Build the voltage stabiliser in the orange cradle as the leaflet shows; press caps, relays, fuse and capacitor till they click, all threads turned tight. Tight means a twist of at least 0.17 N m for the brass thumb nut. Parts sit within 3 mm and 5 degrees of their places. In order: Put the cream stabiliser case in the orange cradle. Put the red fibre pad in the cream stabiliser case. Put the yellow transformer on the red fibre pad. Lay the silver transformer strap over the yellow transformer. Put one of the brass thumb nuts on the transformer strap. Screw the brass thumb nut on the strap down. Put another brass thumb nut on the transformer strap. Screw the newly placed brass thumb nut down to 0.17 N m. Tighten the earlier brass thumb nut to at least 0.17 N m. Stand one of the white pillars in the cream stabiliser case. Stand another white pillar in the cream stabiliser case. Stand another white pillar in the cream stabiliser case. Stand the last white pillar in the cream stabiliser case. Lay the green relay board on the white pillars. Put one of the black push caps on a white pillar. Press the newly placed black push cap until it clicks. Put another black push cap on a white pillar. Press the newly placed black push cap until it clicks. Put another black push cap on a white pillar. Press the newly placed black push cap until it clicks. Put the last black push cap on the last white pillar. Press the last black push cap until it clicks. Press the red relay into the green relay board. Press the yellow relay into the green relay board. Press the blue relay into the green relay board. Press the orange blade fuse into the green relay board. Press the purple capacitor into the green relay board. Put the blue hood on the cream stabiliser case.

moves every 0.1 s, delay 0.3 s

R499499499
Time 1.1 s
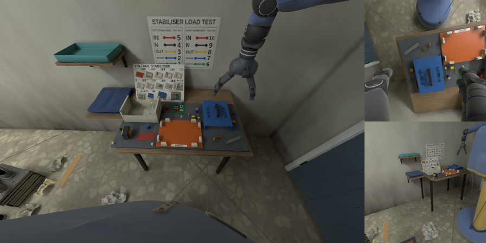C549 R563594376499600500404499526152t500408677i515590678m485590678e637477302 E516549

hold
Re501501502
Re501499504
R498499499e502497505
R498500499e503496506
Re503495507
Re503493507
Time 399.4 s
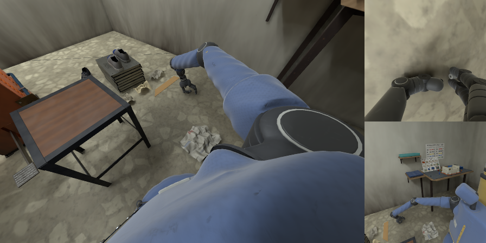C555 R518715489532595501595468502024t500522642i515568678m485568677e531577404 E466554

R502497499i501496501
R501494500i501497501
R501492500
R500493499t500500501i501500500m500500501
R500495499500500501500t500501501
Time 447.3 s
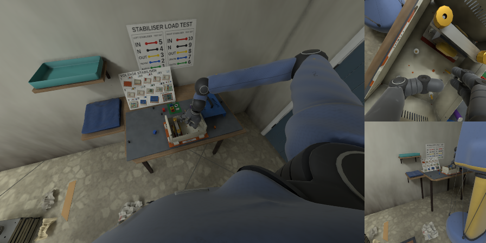C553 R514684378487598512428483567029t500522639i515572676m485573676e626566369 E483553

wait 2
R500500499
R500502499499500499500
R500503499
R499502499
R499501499
R499501499
R499501499
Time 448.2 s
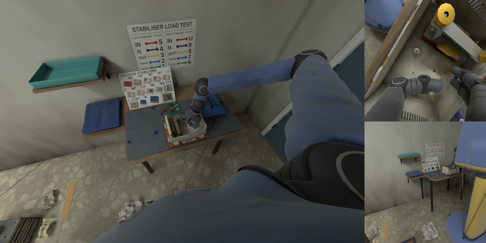C553 R514686378488599511428484567029t500522639i515572676m485573676e625567370 E483553

R499502499
R500503499
R500504498
R500504498
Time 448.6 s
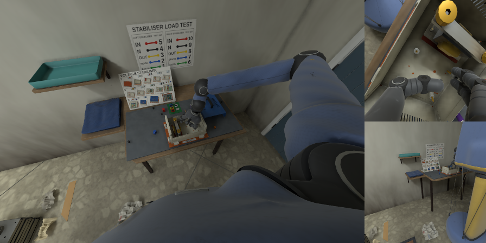C553 R514687378488599511428484567029t500522639i515572676m485573676e625567370 E483553

R499505498
R499505499
R499504499
R499504499
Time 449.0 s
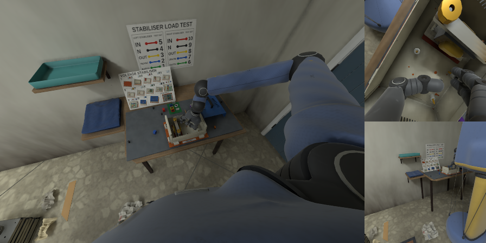C553 R514689378488599511428484568029t500522639i515572676m485573676e625569370 E483553

R499504499
R500505499
R500505499
R500503499
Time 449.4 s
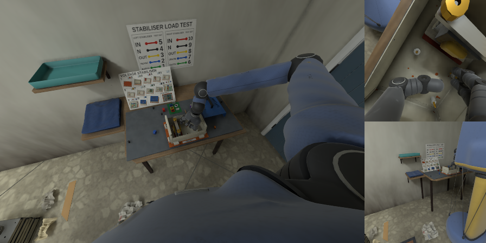C553 R514691378488599511428484568029t500522639i515572676m485574676e624570370 E483553

hold
R499499498
hold
hold
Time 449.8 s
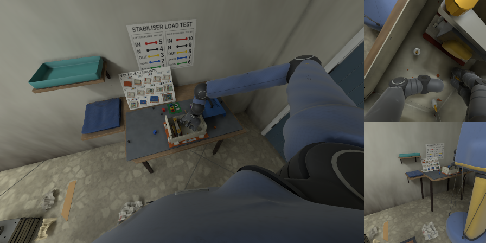C553 R514694379488599511428484567029t500522639i515572676m485574676e624571369 E483553

R500499499500500499500
R500499498
R503498495
R506497492
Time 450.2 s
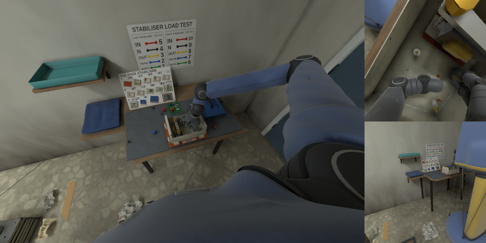C553 R514694378488599511428484568029t500522639i515573676m485574676e624572369 E483553

R506493492e510496495
R504486495t500500507i500493502m500491502e507491497
R501474498i500494502m500492502e507486498
R500472499t500500506e507486498
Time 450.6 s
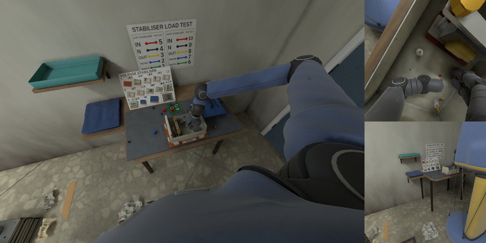C553 R516693377489599511428484568029t500522639i515573676m485575676e625571369 E483553

R499482499t500500503e504491499
Re502496500
Rt500500499
Rt500499497
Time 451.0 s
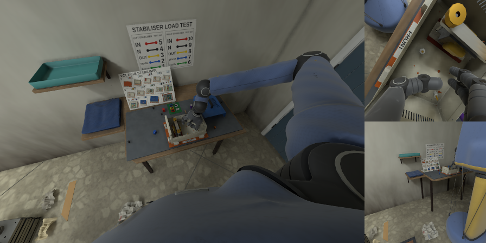C553 R517685376488599511428484567023t500522646i515567678m485567678e627567368 E483553

Rt500499498
R499494499t500477518i500474500m500474500
R499482499t500437531i500482500m500482500
R499470499500499500500t500433527i500496500m500496500
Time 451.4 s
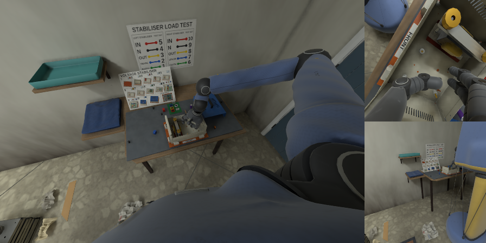C553 R516684376489599511428484568023t500521646i515567678m485567678e627565368 E483553

R498461501500497500500t500436512i500516500m500516500
R495459505500492499500t500461503i500524500m500524500e502476501
R491467511500485499500t500470499i500521500m500521500
R487478517499478498500i500513499
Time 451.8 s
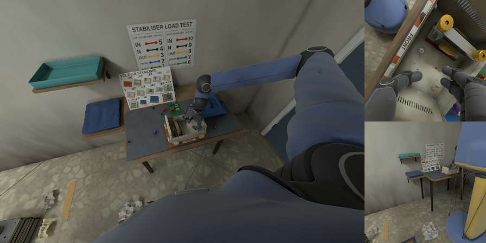C553 R516678376488599511428484567058t500470675i515550678m485550678e628562368 E483553

R483489524499469498500t500490498
R479495529499462498500t500496499e478493514
R477498531499458497500
R476498533500456497500t500499500
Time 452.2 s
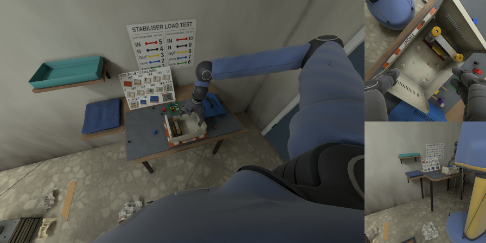C553 R513664381488599508415485551128t500424677i515575679m485576679e626554370 E483553

R476498533501456498500t500501500
R476498533502456498500t500501500e462490517
R477498532502456498500e458487516
R476498532503456498500e456487516
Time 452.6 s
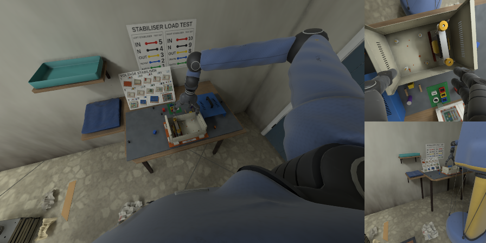C553 R504663394489599499401489494134t500420676i515577678m485577679e614551376 E483553

R476498533503455498500
R475496533504455498500
R476500532504454498500e452481511
R476498533504454499500e452470508
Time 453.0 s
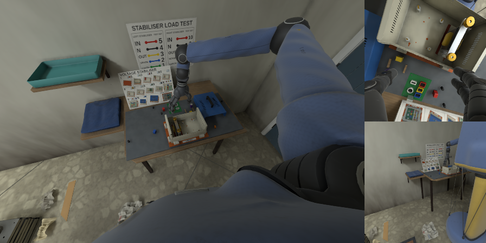C553 R495663408494600495425492434133t500421676i515577678m485577679e597545383 E483553

R478499531504458500500e459476505
R482505525504465500500e469495504
R486514519503473500500e480511504
R490527513502481501500
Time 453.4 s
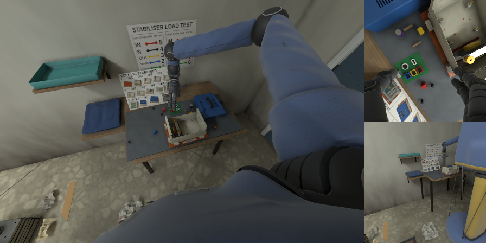C553 R485664422499600496482496402133t500421676i515577678m485577679e577537388 E483553

R494538507502489501500
R496542502
R499537499501499500500
R500527498
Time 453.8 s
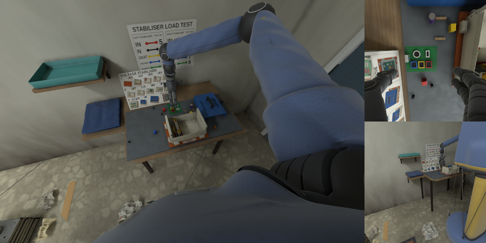C553 R479670432500600499524499403133t500421676i515577678m485577679e567538390 E483553

R500516498
R499507498
hold
R500498498
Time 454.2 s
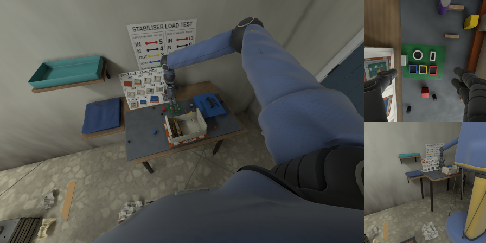C553 R478685433500600500529500404133t500421676i515577678m485577679e563548390 E483553

hold
Rt500508500i500492500m500494499
Rt500512500i500488500m500489499
Rt500511500i500488500m500489500
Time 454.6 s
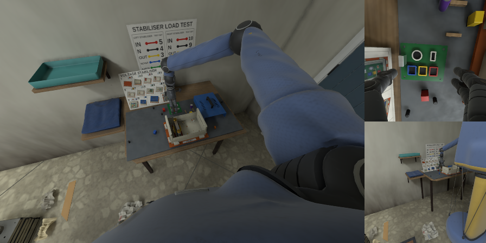C553 R478687433500600500528500404133t500421676i515577678m485577679e563549390 E483553

Rt500507500i500495500m500495500
Rt500504500i500495500m500494500
Rt500505500i500495500m500495500
Rt500497500i500496500m500497500
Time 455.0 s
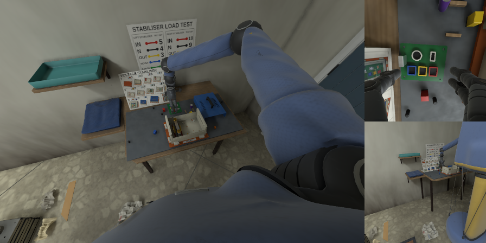C553 R478687433500600500528500404113t500432676i515567678m485567678e563549390 E483553

Rt500506501i500490500m500491500
Rt500502500i500499500m500499500
Rt500508500i500495500m500494500
Rt500500499i500504500m500503500
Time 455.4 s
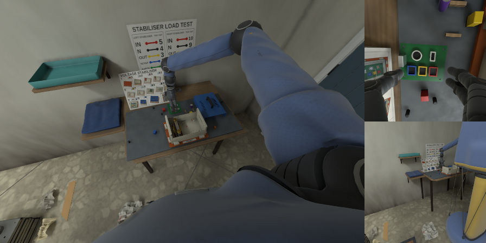C553 R478687433500600500528500404103t500436677i515561678m485562678e563549390 E483553

Rt500499500
hold
hold
hold
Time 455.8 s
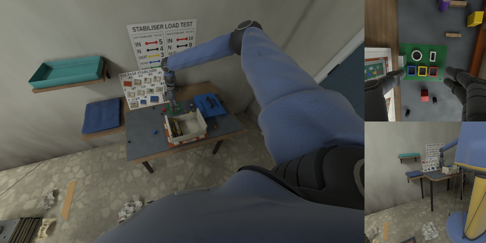C553 R478687433500600500528500404094t500441677i515557678m485557678e563549390 E483553

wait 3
R499500499
R499502500
R499503500
R500503500
R500503500
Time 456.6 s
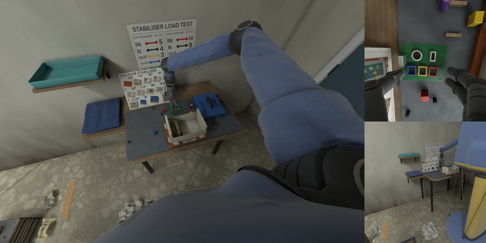C553 R478688433500600500528500404099t500438677i515560678m485560678e563549390 E483553

R500504499
R499504499
R499504499
R499504499
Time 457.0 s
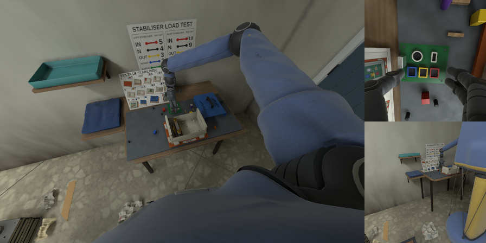C553 R478690433500600500528500404099t500438677i515560678m485560678e563550390 E483553

R500504498
R500504498
R500504499
R499502499
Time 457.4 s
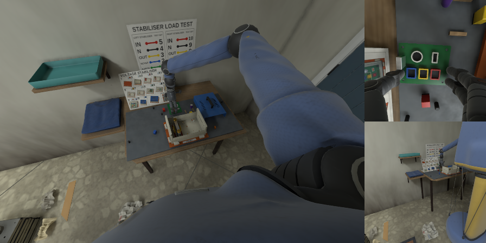C553 R478692433500600500528500404099t500438677i515560678m485560678e562552390 E483553

R500498499
R499498499t500499500
hold
hold
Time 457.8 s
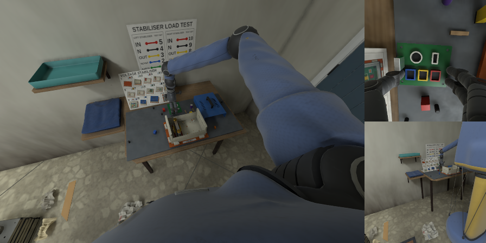C553 R478694433500600500528500404099t500439677i515560678m485560678e562553391 E483553

hold
hold
R500500499
R500501499
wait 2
Rt500505500i500495500m500495500
hold
Rm500495500
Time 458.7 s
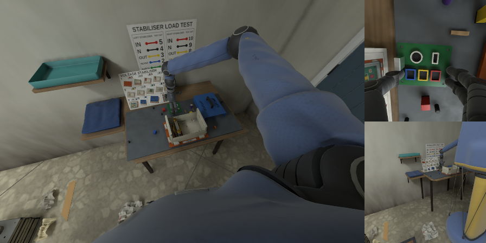C553 R478694434500600500528500404100t500438677i515561678m485560678e562553391 E483553

Rt500504500i500494500m500499500
Rt500504500i500499500
Rt500499500
Rt500504500i500496500m500496500
R499500498t500508500i500492500m500492500
Rt500512500i500489500m500489500
hold
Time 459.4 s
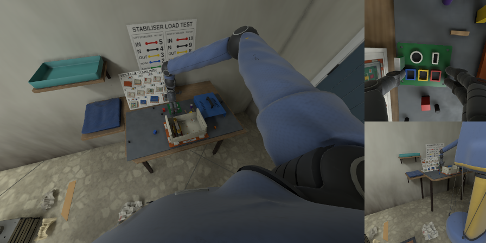C553 R478694433500600500528500404094t500441676i515558678m485558678e562553391 E483553

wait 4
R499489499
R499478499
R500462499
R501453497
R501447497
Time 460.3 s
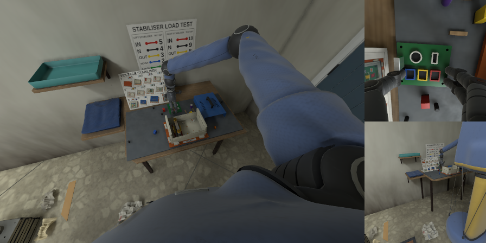C553 R478691433500600500528500404093t500442676i515557678m485557678e562553390 E483553

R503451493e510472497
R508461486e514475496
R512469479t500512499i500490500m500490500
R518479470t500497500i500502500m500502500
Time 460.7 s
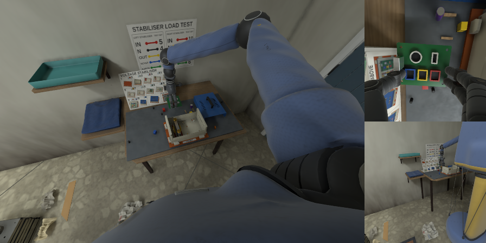C553 R479672433499600501528501404087t500444676i515554678m485554678e567542390 E483553

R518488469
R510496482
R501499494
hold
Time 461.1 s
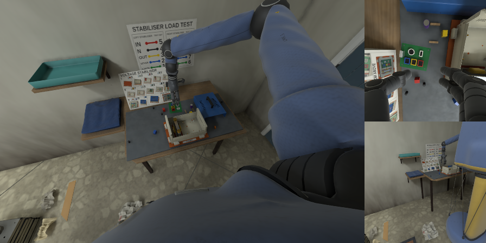C553 R485660423499600501528501404071t500453676i515546678m485546678e576533388 E483553

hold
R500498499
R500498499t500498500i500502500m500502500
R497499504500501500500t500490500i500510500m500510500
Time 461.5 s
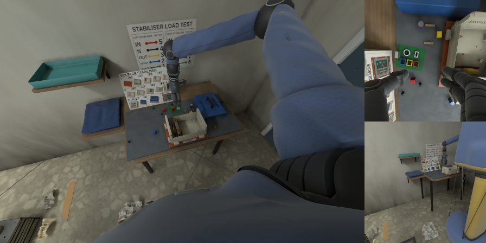C553 R486660420500600500528500404078t500449676i515550678m485550678e579532387 E483553

R493500511500503500500t500490500i500510500m500510500
R490503520500505500500
R487508526501506500500
R487515526501506500500
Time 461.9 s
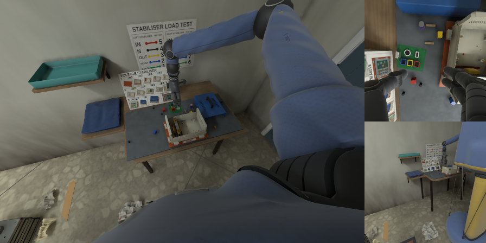C553 R485660422500600500527500404090t500443676i515555678m485555678e579533387 E483553

R490522520501505500500
R493529513501504500500
R496533507e487521503
R498535502501501500500
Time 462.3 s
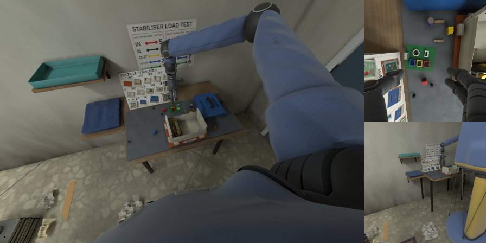C553 R481666432500600500519500402098t500439676i515560678m485560678e571537389 E483553

R499532500
R500525499
R500517499
R500509498
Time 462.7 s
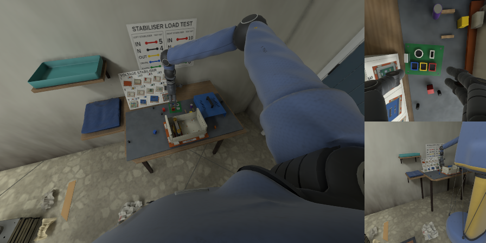C553 R479680436500600500516500401099t500439676i515560678m485560678e565545390 E483553

hold
hold
hold
hold
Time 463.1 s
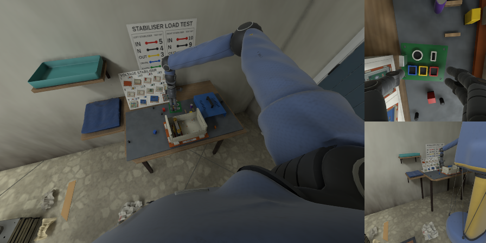C553 R480687436500600500516500401099t500439676i515560678m485560678e564550390 E483553

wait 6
R499499499
R500501499
R500503499
R500504499
R500504499
R500504499
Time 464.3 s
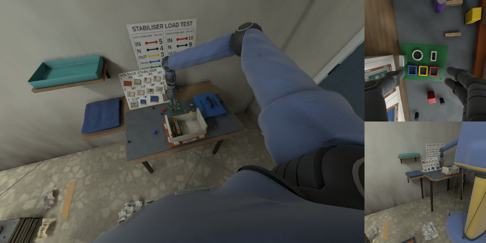C553 R480687436500600500516500401099t500439676i515560678m485560678e564551390 E483553

R500504499
R499504499
R499504499
R499503498
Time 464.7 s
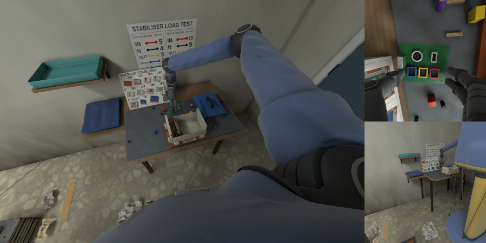C553 R480689436500600500516500401099t500439676i515560678m485560678e564552390 E483553

R499503498
R499503499
R500503499
hold
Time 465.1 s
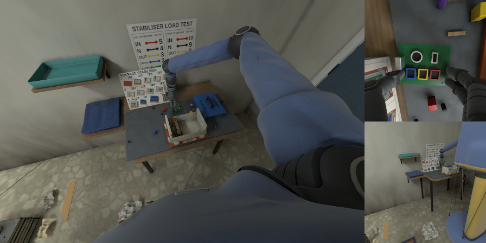C553 R480692436500600500516500401099t500439676i515560678m485560678e564554390 E483553

R500498499
hold
hold
R499499498
hold
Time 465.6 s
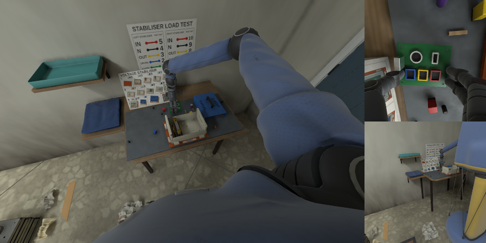C553 R480693436500600500516500401099t500438676i515560678m485560678e563555390 E483553

hold
R499500499
R500501499
Ri500501501m500501501
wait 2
Rt500499500
Rt500504500i500497500m500497500
Rt500505501i500490500m500490500
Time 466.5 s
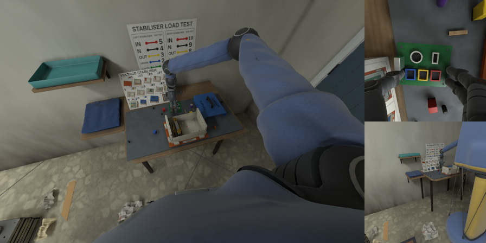C553 R480693436500600500516500401099t500439676i515560678m485560678e563555391 E483553

R500501498
R500500498t500504500i500495500m500495500
Rt500500499i500499500m500500499
Rt500505500i500497500m500497500
Rt500510500i500493500m500493500
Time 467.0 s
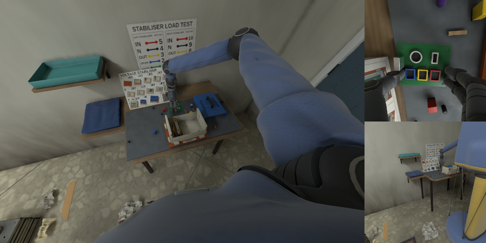C553 R480693436500600500516500401094t500440677i515557678m485557678e563555391 E483553

Rt500513500i500490500m500490500
hold
Rt500513500i500488500m500489500
hold
hold
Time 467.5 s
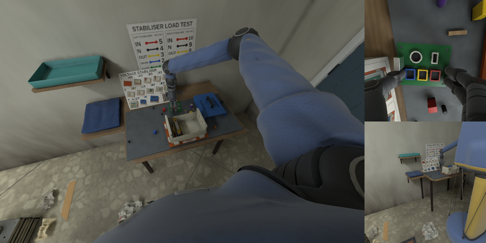C553 R480693436500600500516500401092t500442677i515557678m485557678e563555390 E483553

R500497499
R499496499
R499495499
R499494499
R500494499
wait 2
